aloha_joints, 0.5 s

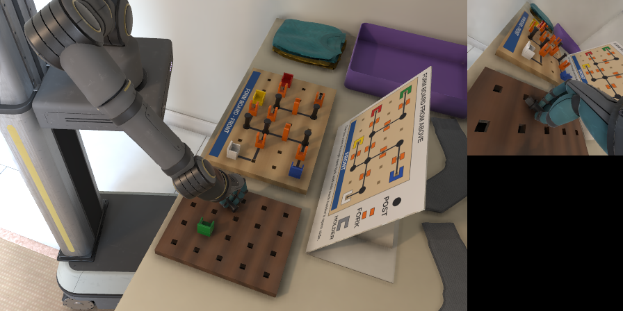R joints 92 59 40 107 5 34 -110, 339 -232 798, 0 0 -100, 76 65 0, 8, tips 12 29 104, 17 50 105, 3 51 105. Torso joints 578. Base. Camera 304 -762 1573, 4 65 -76, 100 0 6
[1.606, 1.025, 0.692, 1.859, 0.082, 0.589, -1.918, 0.10, 0.012, 0.029, 0.104, 0.017, 0.050, 0.105, 0.003, 0.051, 0.105, 0.578, 0.000, 0.000, 0.000]

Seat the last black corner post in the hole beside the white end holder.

[1.607, 1.028, 0.690, 1.860, 0.081, 0.587, -1.920, 0.00, 0.012, 0.030, 0.104, 0.017, 0.049, 0.105, 0.003, 0.051, 0.105, 0.578, 0.000, 0.000, 0.000]
